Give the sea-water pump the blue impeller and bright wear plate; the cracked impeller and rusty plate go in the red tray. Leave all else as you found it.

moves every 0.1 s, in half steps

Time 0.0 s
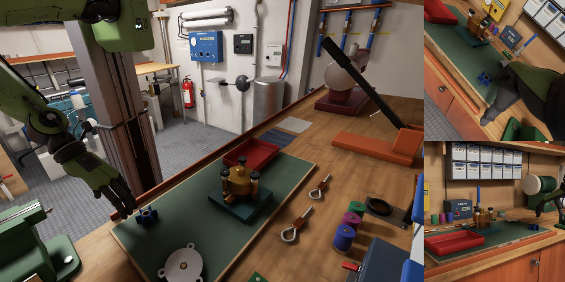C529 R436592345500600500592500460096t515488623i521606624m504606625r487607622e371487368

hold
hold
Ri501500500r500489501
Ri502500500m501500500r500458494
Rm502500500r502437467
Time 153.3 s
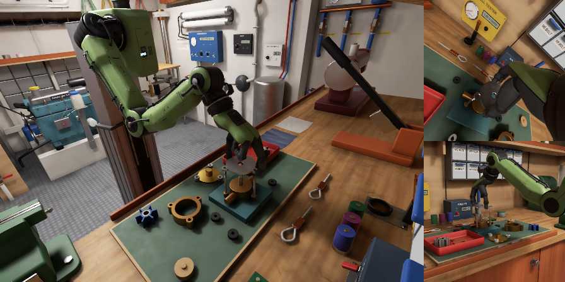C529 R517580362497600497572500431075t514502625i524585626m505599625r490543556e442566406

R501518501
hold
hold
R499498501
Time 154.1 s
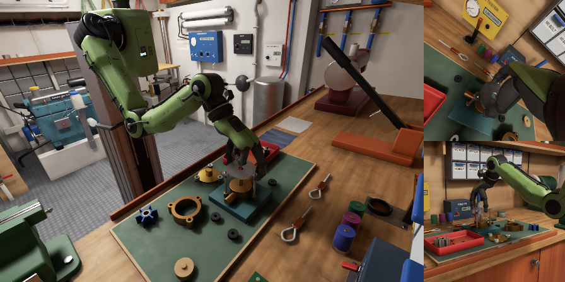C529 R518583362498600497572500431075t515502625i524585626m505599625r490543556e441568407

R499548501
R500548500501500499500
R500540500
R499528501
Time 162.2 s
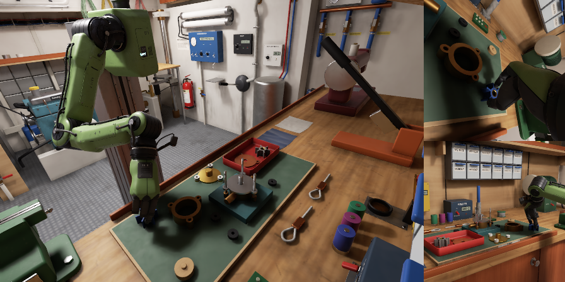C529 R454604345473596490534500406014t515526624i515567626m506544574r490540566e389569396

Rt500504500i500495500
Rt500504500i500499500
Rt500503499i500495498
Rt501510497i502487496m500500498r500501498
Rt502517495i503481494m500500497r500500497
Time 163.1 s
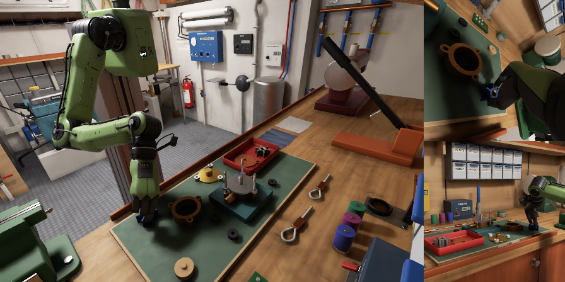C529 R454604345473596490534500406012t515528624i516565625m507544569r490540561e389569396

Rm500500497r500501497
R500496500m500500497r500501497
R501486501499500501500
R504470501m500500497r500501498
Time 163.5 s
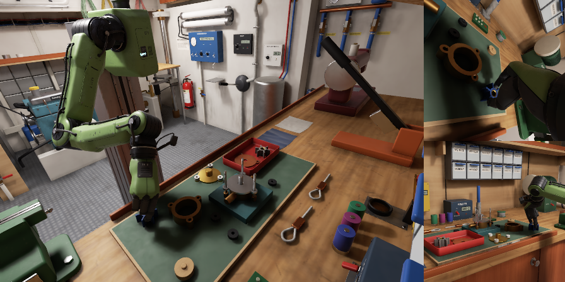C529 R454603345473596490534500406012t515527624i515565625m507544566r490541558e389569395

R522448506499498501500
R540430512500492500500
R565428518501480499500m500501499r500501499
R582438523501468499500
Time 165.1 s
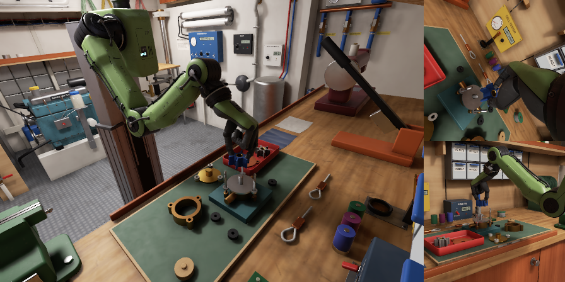C529 R516574361488596473592501461012t515528624i516565625m507545563r490543556e443566407

Rt501514496i502485495
R499500501500500500500t501508498i501491497m500500499
R501500501t501507498i501493498
hold
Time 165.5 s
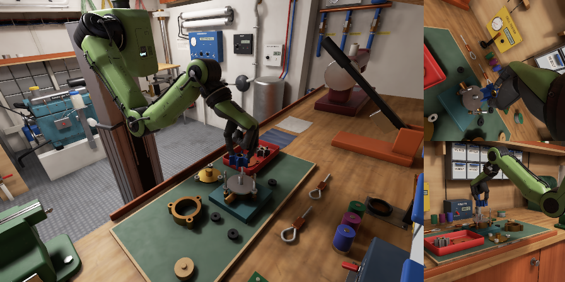C529 R516574362488596473592500461012t515527624i515565625m507545562r490543556e443566407

hold
hold
R499516499
R500532497
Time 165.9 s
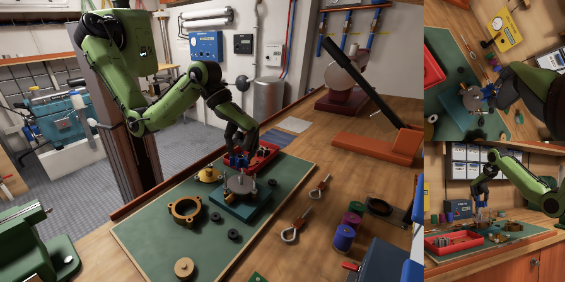C529 R516576361488596473592500461012t515527624i515565625m507545562r490543556e443566407

R500542497
R499542499
R500536500501500499500
R500528500
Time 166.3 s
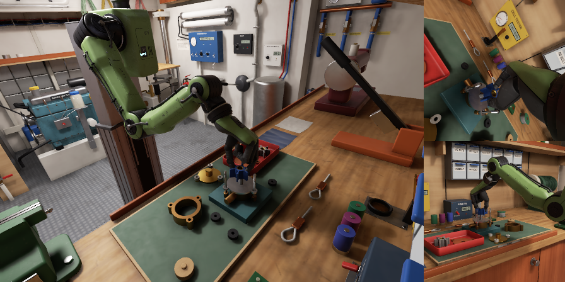C529 R516584361489596474592500461012t515527624i515565625m507545562r490543556e440569409

hold
R499506501
hold
hold
hold
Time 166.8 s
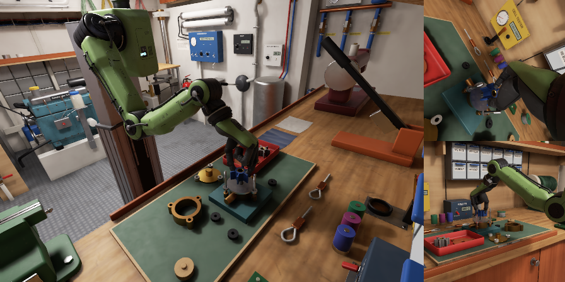C529 R516585361489596474592500461012t516528624i515565625m507545562r490543556e439570409

hold
R499498501500500500500
hold
R499500499
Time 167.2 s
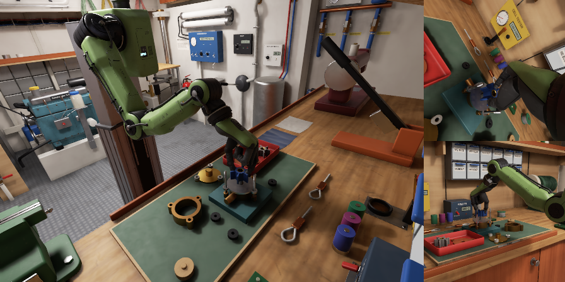C529 R516585361489596474592500461012t516528624i515565625m507545562r490543556e439570409

hold
Rt499507499i501491498
R499498501
R499504501
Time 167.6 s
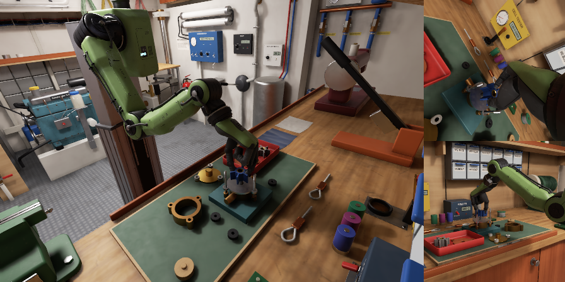C529 R516585361489596474592500461012t515528624i515565625m507545562r490543556e439570409

R499516501
R499522499
R499520499t500508498i502490498m500500501
R499516499t499510497i502488496
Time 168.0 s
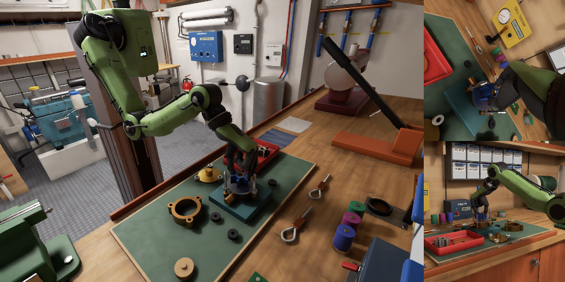C529 R516589361489596474592500461012t515528624i515566626m507545562r490543556e438571410

Rt499512497i502486496
Rt500514496i503484495
R499500501t500516495i503482494
Rt501518494i503480493
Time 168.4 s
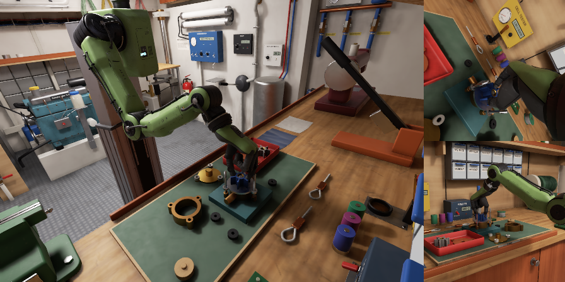C529 R516590361489596474592500461011t515529624i516565625m507545563r490543556e437571410

Rt500509498i501490497
Rt500499500i499500500
Rt500498500i500501500
Rt500497500i500502500
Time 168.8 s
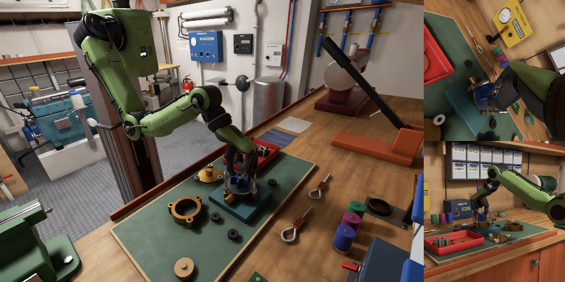C529 R516590361489596474592500461014t515527624i515567625m507545563r490543556e437571410

Rt500497500i501503500
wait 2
Rt500499500i500501500m500499505r500498505
Rt500498501i499501500m500499506r500497506
Rm500500506r500498507
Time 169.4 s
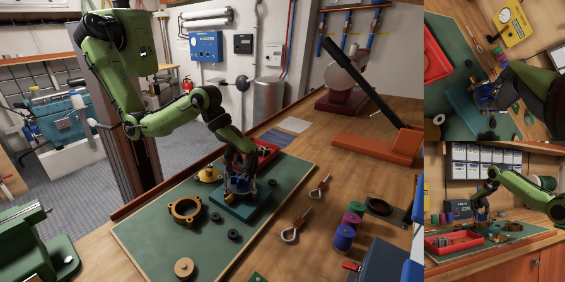C529 R516590361489596474592500461018t515524624i516570625m507544567r490541560e437571410

R500488500t500499500m500500506r500499505
R500468500r500500504
R500448500
R500436500499500501500m499500502
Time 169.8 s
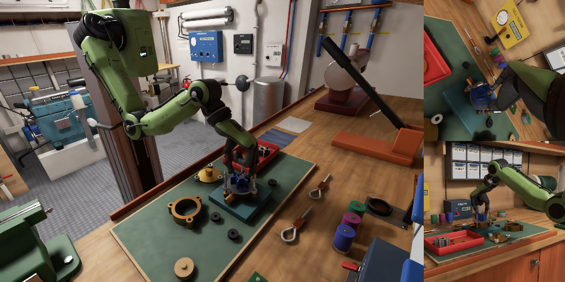C529 R516584361489596474592500461019t515523624i515571625m507544573r490540566e439570409

R490440496501506499500
R474458490503518494500
R457480485505528491500
R450496481507532490500
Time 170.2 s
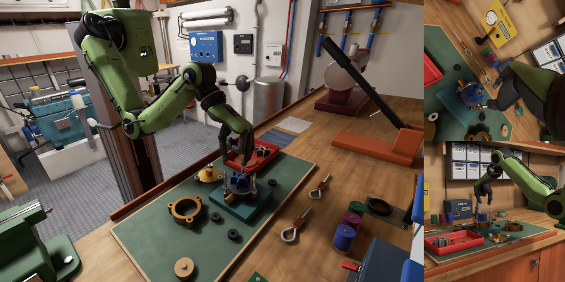C529 R511575360490597476587497451019t515523624i515571625m506543574r490540566e438568405

R448502480507534490500
R448502480508534491500
R450508481508536491500
R448524480508536491500
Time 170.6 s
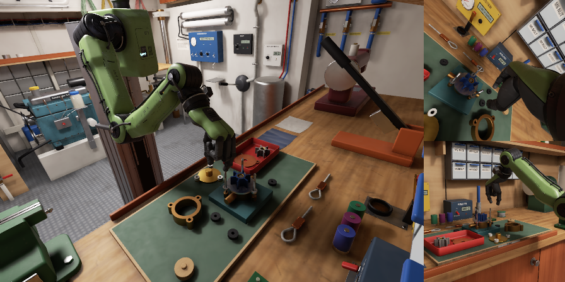C529 R500576356492598484571495430019t515523624i515571625m506543574r490540566e429570401

R447540478507534493500
R447548478508534494500
R447554481508534494500
R448556483508534494500
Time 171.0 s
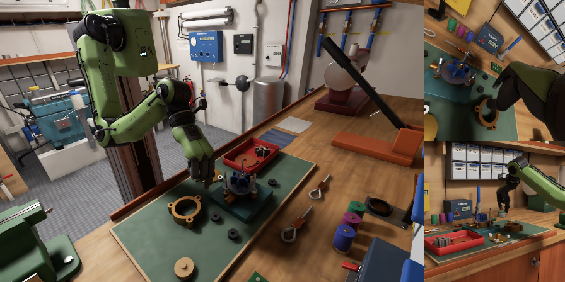C529 R489586352494599492551496414019t515523624i515571625m506543574r490540566e417572399

R450552481507534495500
R452548481508534497500
R464538486507526498500
hold
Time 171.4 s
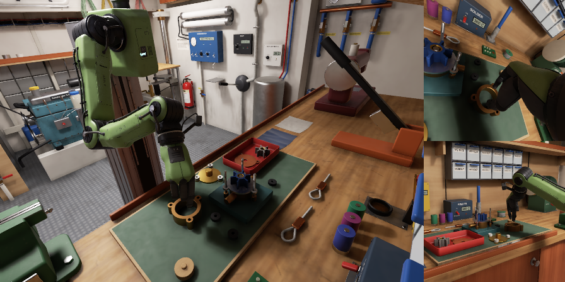C529 R481595349496600498532500405019t515523624i515571625m506543574r490540566e409572398

R496502499
R500498500
hold
R499500499500500500500
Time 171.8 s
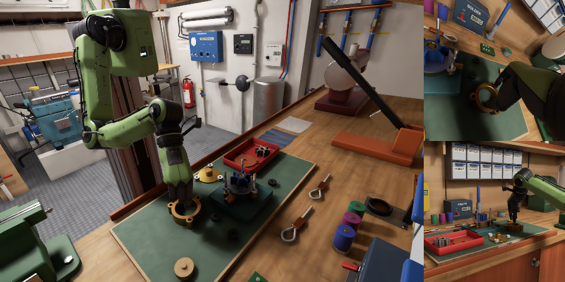C529 R479596349496600499529500404019t515523624i515571625m506543574r490540566e409572398

hold
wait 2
Rt500499501i500502501m500500501
Rt500492502i501510502m500501512
Rt500480502i503521502m499510532
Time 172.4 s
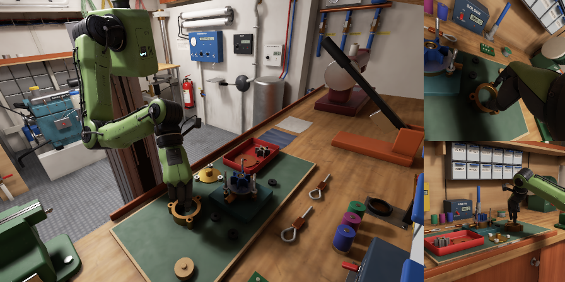C529 R479596348496600499529500404029t515517626i516579627m506543583r490540566e408572398

Rt500472499i506524499m498538545
Rt500474497i506522496m500558535
Ri505512497m502546515
Rm502527502
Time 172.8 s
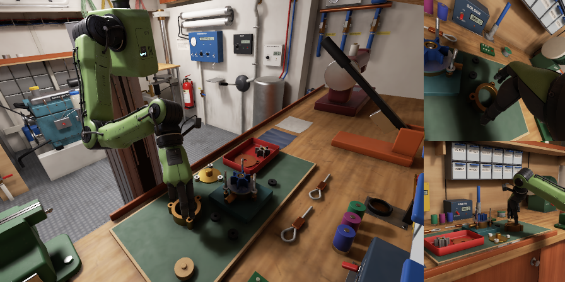C529 R479596348496600499529500404094t515489624i522601626m505597626r490540566e408572398

hold
Ri501502499
R501504501
R501522499501500499500
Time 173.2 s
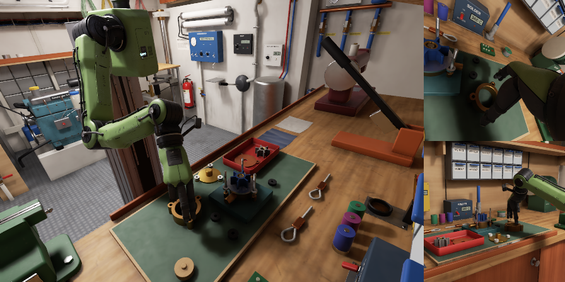C529 R480597348496600499529500404096t515488623i524602625m506606625r490540566e409572398

R500542497500498497500i500503499
R500544497501498496500
R499534499
R500520500
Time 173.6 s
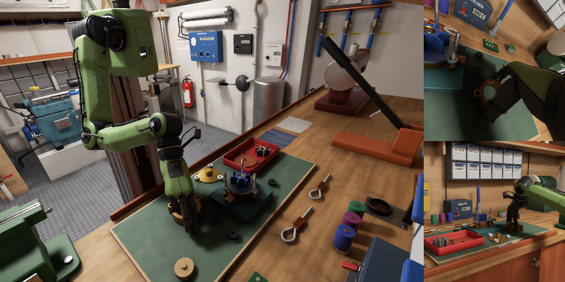C529 R479605348498600499530500405096t515488623i524605625m506606625r490540566e406574400

hold
hold
hold
Rt500508502i500499501m500497500
Rt500517502m500488500
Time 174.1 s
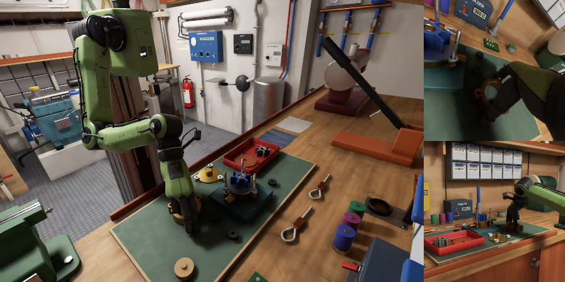C529 R480605348498600500530500405096t515492624i524605625m506604625r490540566e406574401

Rt500516501i500501500m500488500
Rt500511500i500501500m500488500
Rt500501500i500494501m500497500
Rt500514501i499487503m500492500r500500498
Rt501528500i499484503m500485500r500500497
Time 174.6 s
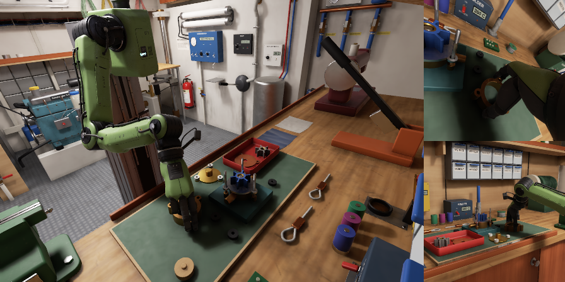C529 R480606348498600500530500405084t515501624i524600625m506599625r490540565e406574401

Rt501533498i499486502m500482499r500500497
Rt501534497m501481499r500500497
Ri497490501m502480499r500500497
Rt501532497i497486501m502482499r500500497
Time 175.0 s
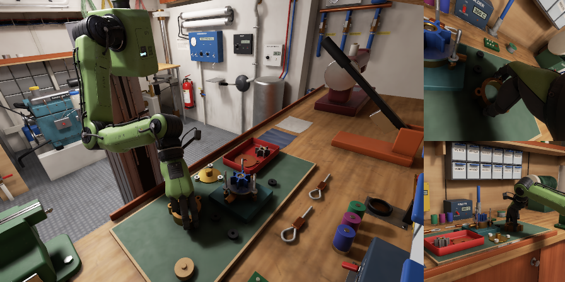C529 R479606348498600500530500405076t515505625i527596626m503594625r490540561e406574401

Rr500501497
hold
R501498499r500501498
R501484499
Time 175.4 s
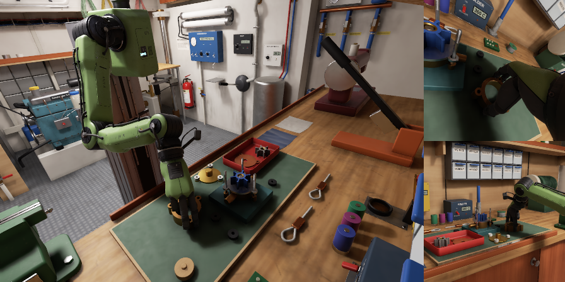C529 R479605348498600500530500405074t516505625i528594626m503594625r490541558e406574401

R501468499499500501500r500501498
R507442501499502501500
R513418506
R519402509
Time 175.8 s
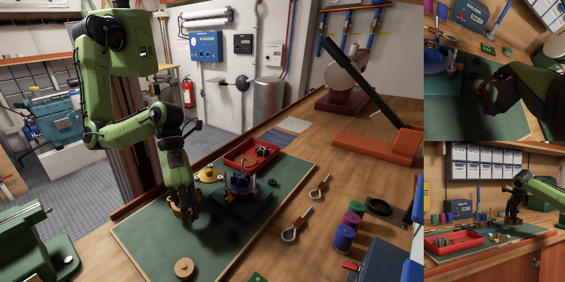C529 R481595348497600499529500404071t515508625i529595626m502592625r490542556e410572398

R523400510t502531495i494482500m504485498r500501500
R533406514500492500500
R543416518500482500500i494485500m504483498
R553442522499474501500
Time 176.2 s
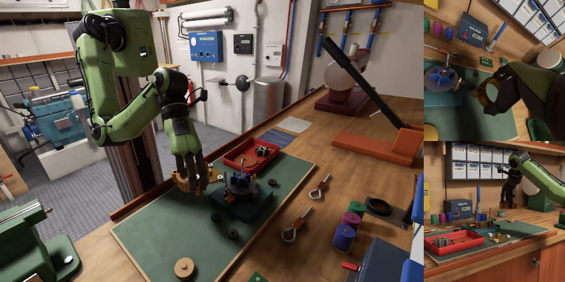C529 R487577351497600498534500406069t515508625i529592626m502592625r490543556e421568395

R562470524499470501500
R568490526500466500500
R572494528499466501500
R575496528499466501500
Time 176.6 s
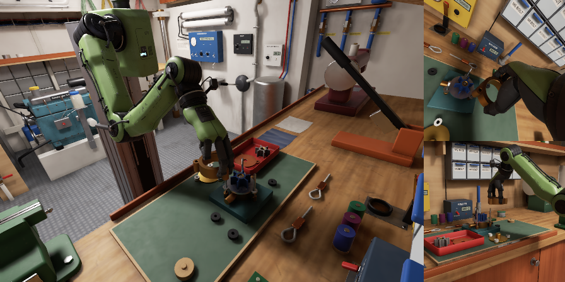C529 R499573355496600497553500415069t515508625i529592626m502592625r490543556e433567399

R576498529499466501500
R568506529500472500500
R555514523500478500500
R530512514500486500500
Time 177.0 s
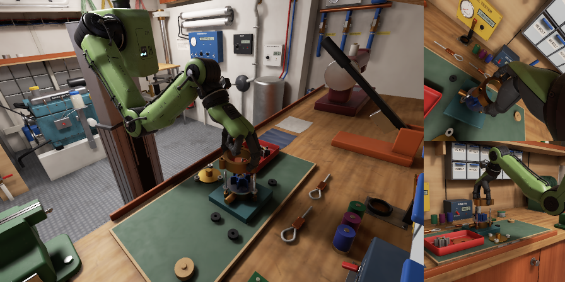C529 R515575361495600496572501430069t516508625i529592626m502592625r490543556e442565405

hold
R500496503
hold
hold
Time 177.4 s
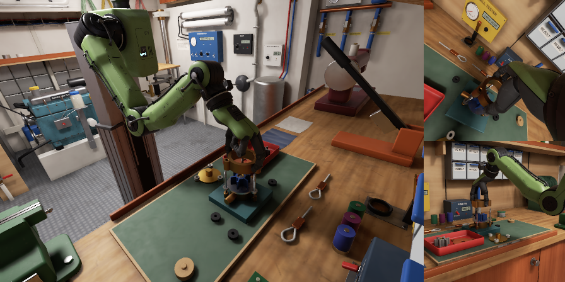C529 R517576361495600496573501432069t516508625i529592626m502592625r490543556e443565405

hold
R494504503
R492512506
R493516505
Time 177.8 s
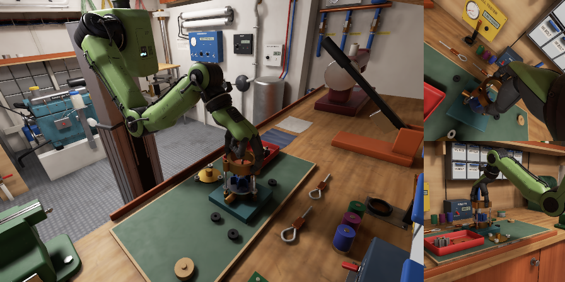C529 R516578362495600496573501432069t516508625i529592626m502592625r490543556e442566406

R497512503
R499508501
Rt500530495
hold
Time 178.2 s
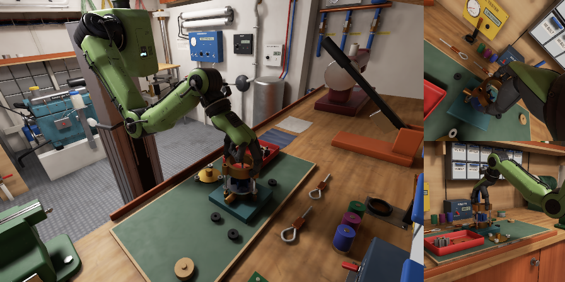C529 R516580362495600496573501432069t516508625i528592626m502592625r490543556e441567406

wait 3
R500494503
hold
hold
R500494503
hold
hold
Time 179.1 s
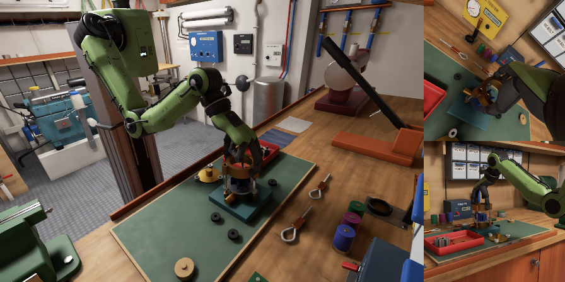C529 R515580362495600496573501432069t515508625i528592626m502592625r490543556e441567406

R500514503
R500532503
R500544503501500499500
R500540503
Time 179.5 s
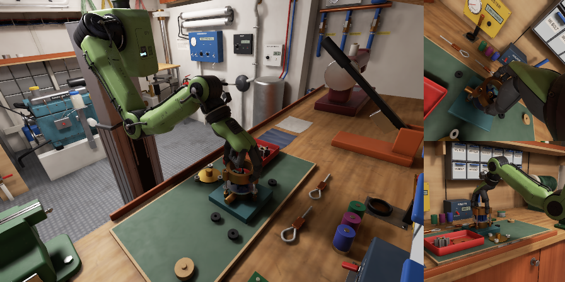C529 R516586362496600497573501432069t515508625i528592626m502592625r490543556e439569408

R500532503
R500522503
R500512503
hold
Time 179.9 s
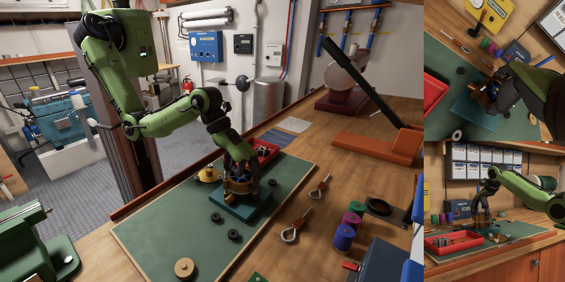C529 R516591362496600497573501432069t515508625i528592626m502592625r490543556e437570409

hold
R500500503t501523497i495489500m503487499
Rt500508500i498497500m501495500
Rt500499500i500501500m500501500
Rt500498500i500502500m500502500
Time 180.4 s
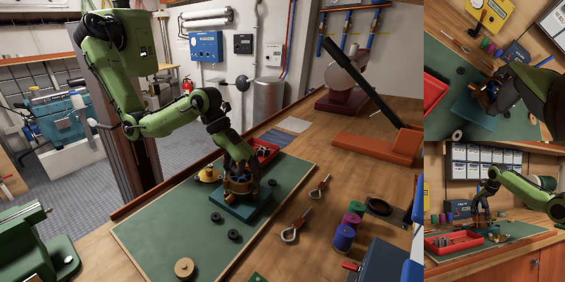C529 R515592362497600497573500432072t515507625i529593626m501594625r490543556e437570409

R500500500t500497500i500503500m501503500
Rt500496500i500504500m501504500
Rt500485499i497512499m503513500r500498504
Rt500484498i496512498m503514500r500499505
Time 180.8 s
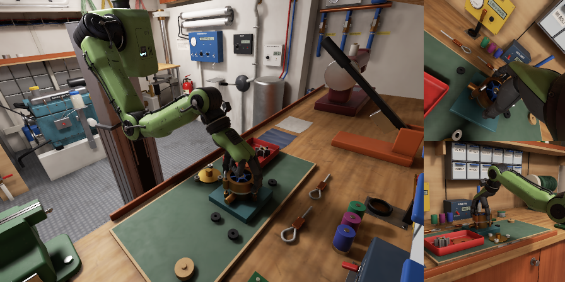C529 R515592362496600497573500432093t515495625i528603625m502604625r490542558e437570409

Ri494509497m505511499r500499505
Rt500495499i494504498m503501500r500499505
Ri494501498r500499504
Rm501497501r500499503
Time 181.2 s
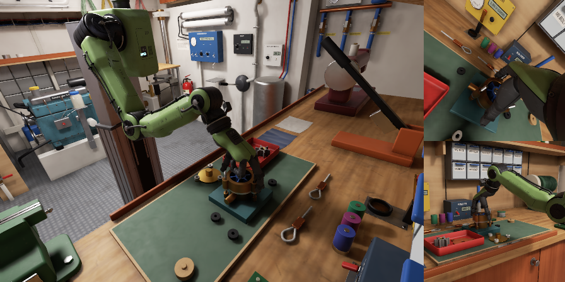C529 R516592362496600497573500432096t515487623i522607624m506608625r490541564e437570409

Ri497501499m500498500
R497500500i498501499m500499500
Ri499501499r500500501
hold
R496496499i500501499
R497472500i500501500m501499500
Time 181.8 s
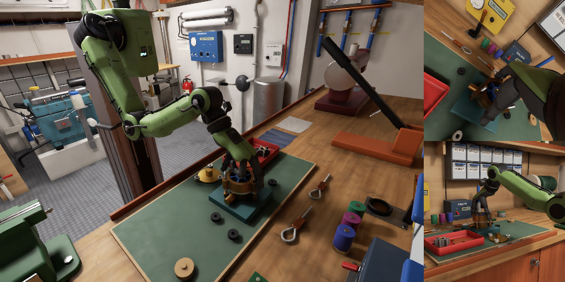C529 R516591362496600497573501432096t515488623i522606624m506607625r490540566e438570409

R497446500
R499426499499500501500i500501499
R499428499499500501500i501499500m500499500
R500452500
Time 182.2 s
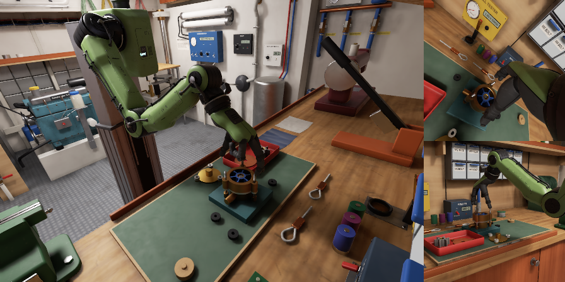C529 R516577362496600496573500432096t515488623i523606624m507606625r490540566e441566406

Ri501500501
R500498500
hold
Rm500501500
hold
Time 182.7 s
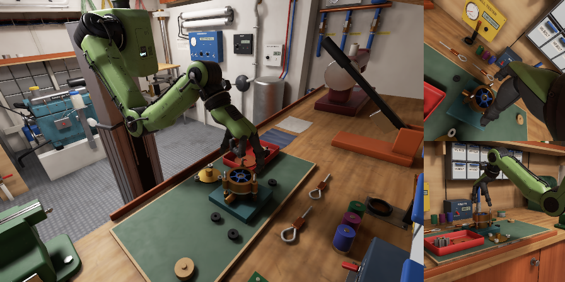C529 R516576362495600496573501432096t515488623i523604625m507606625r490540566e442566406

hold
R500502500
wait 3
Rm500499500
Ri498502499m499485500
